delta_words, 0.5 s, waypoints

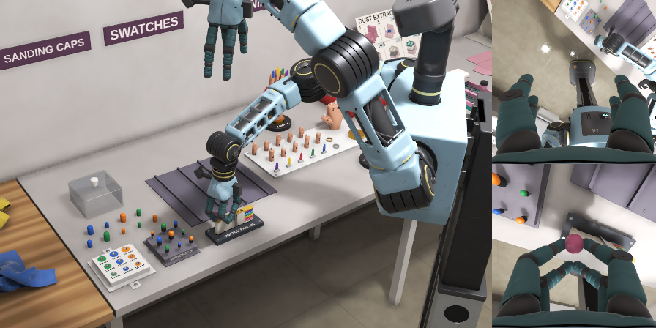R -29 1092 1406, 1 100 0, 53 0 85, 18, tips 18 -17 130, 19 18 131, -19 5 127, -19 -7 127. L -23 545 1212, 0 100 0, 25 0 97, 112, tips 19 66 131, 19 -66 131, -19 -66 131, -19 66 131. Base. Camera 1168, 2 55 84, 100 -3 0

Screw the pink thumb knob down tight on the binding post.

R left 20 near 8 cw 74 close 15t501511496i499481492m500495497r500506497 L right 0 tipaway 0 B499500500
